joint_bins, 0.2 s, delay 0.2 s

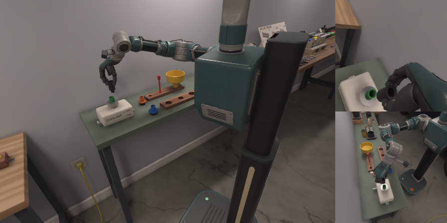R joints 83 18 -70 89 53 -86 53, 618 64 1025, -1 0 -100, 98 22 0, 24, tips 15 25 124, 24 64 125, 6 65 125, -10 43 56, -22 42 51. Torso joints 659. Base. Camera -144 574 1389, 53 -66 -54, -80 -59 -6

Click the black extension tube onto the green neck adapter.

128 127 128 128 127 128 128 24 128 128 128 128 128 128 128 128 128 128 128 128 128 128 128 128 128 128 128
